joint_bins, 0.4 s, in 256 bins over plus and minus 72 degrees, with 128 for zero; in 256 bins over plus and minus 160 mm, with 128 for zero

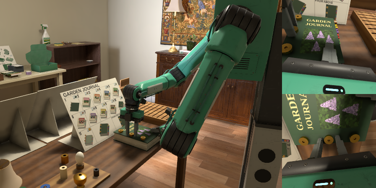R joints 39 10 -72 85 -140 89 167, 484 37 66, 0 1 -100, -99 17 0, 35. L joints 22 24 -95 101 -51 -61 -86, 391 -41 60, 83 -40 -39, -44 -90 -1, 0. Torso joints 798. Base. Camera 131 1123 612, 26 -92 -29, -96 -28 3

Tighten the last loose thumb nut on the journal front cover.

137 130 124 127 137 126 95 80 128 128 128 128 128 128 128 0 128 128 128 128
